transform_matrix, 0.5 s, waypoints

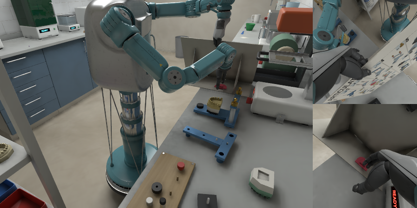R 509 -41 965, 0 0 -100, 34 94 0, 68, tips 15 5 125, 24 88 125, 6 88 125. L 493 63 1144, 25 51 -82, 25 79 57, 0, tips 15 -40 124, 24 -52 126, 6 -53 126. Base. Camera 310 -999 1399, -12 85 -52, 99 14 -1
right matrix: -0.942 0.337 -0.003 0.509 0.337 0.942 0.000 -0.041 0.002 -0.001 -1.000 0.965; gripper: 0.068; thumb: 0.015 0.005 0.125; index: 0.024 0.088 0.125; middle: 0.006 0.088 0.125
left matrix: -0.935 0.248 0.253 0.493 0.347 0.786 0.512 0.063 -0.072 0.566 -0.821 1.144; gripper: 0.000; thumb: 0.015 -0.040 0.124; index: 0.024 -0.052 0.126; middle: 0.006 -0.053 0.126
base: 0.000 0.000 0.000

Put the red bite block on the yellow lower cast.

right matrix: -0.941 0.337 -0.001 0.524 0.337 0.941 -0.001 0.002 0.001 -0.001 -1.000 0.950; gripper: 0.069; thumb: 0.015 0.006 0.125
left matrix: -0.935 0.248 0.254 0.493 0.347 0.789 0.508 0.063 -0.074 0.563 -0.823 1.143; thumb: 0.018 -0.064 0.113; index: 0.021 -0.041 0.121; middle: 0.005 -0.041 0.120
